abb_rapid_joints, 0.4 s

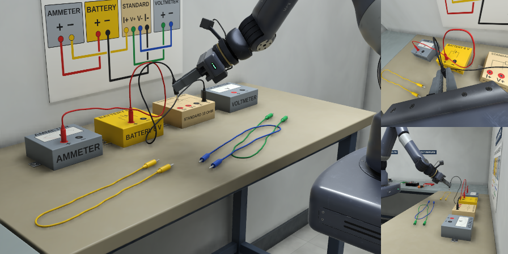R joints 19 47 91 87 42 54, 630 -36 152, 66 48 -58, 59 -81 0, 10. Torso joints 528. Camera -202 862 472, 63 -71 -33, -75 -66 1
MoveAbsJ [18.6,46.9,91.5,87.1,41.6,54.3], vmax, fine, tool0;
g_MoveTo 10.2;
Set_torso [527.5];

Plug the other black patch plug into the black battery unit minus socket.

MoveAbsJ [12.1,50.6,96.4,127.2,39.8,29.1], vmax, fine, tool0;
g_MoveTo 0.0;
